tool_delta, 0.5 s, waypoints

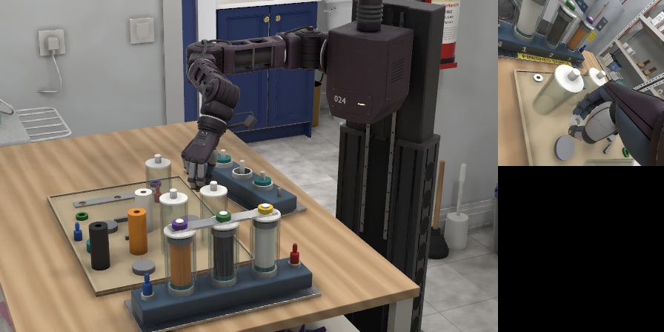R -92 729 1654, -1 100 0, -49 -1 -87, 16, tips 12 24 105, 19 52 106, 5 54 106, -8 36 47, -18 35 42. Base. Camera 847, 0 38 92, 100 -1 0

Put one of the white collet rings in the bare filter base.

R577360518501500489485t501513497i500494498m500493497r500499501l500500500 B500500500
